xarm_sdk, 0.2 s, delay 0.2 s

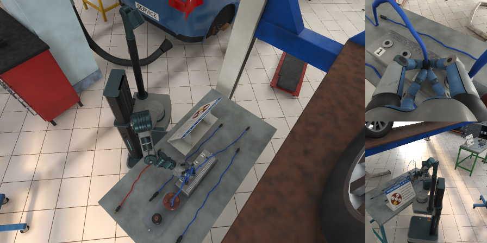R 352 -419 78, 75 -6 -66, -51 -68 -52, 13, tips 0 -22 156, 23 0 157, 0 10 151, -8 0 150. Base. Camera 264 -809 1363, 1 52 -86, 100 6 4
arm.set_servo_cartesian([351.9, -419.4, 78.0, -141.3, -32.8, -60.2])
arm.set_gripper_position(67)
arm.move_thumb(0.0, -21.9, 155.9)
arm.move_index(23.2, 0.0, 156.9)
arm.move_middle(0.0, 9.8, 151.2)
arm.move_ring(-7.7, 0.0, 150.4)
base.move(0.0, 0.0, 0.0)

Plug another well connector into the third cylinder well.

arm.set_servo_cartesian([351.9, -419.5, 79.8, -141.7, -32.5, -60.1])
arm.set_gripper_position(1)
arm.move_thumb(0.0, -5.1, 147.2)
arm.move_index(-4.6, 0.0, 141.0)
arm.move_middle(0.0, -5.2, 141.2)
arm.move_ring(5.3, 0.0, 141.4)
base.move(0.1, 0.0, 0.0)
